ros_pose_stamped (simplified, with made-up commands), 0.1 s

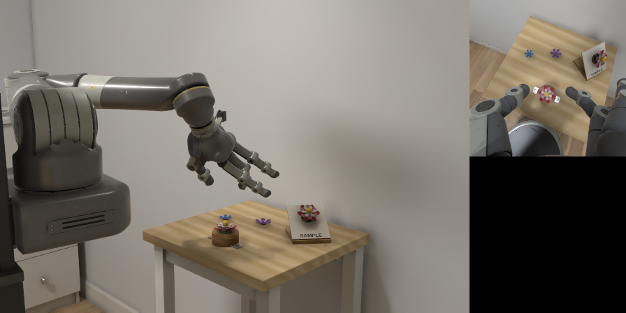R 523 155 164, 51 27 -82, 48 -88 0, 70, tips 0 -47 175, 30 124 157, 0 46 177, -30 123 159. Base. Camera -236 -923 500, 58 79 -20, 81 -59 0
pose: {position: {x: 0.5231, y: 0.1550, z: 0.1641}, orientation: {x: -0.924, y: -0.235, z: -0.293, w: 0.072}}
gripper: {position: 0.0697}
thumb: {thumb_x: 0.0000, thumb_y: -0.0474, thumb_z: 0.1746}
index: {index_x: 0.0303, index_y: 0.1242, index_z: 0.1572}
middle: {middle_x: 0.0000, middle_y: 0.0456, middle_z: 0.1769}
ring: {ring_x: -0.0303, ring_y: 0.1231, ring_z: 0.1585}
base: {forward: 0.0000, left: 0.0000, turn_left: 0.000}

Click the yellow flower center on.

finished: true
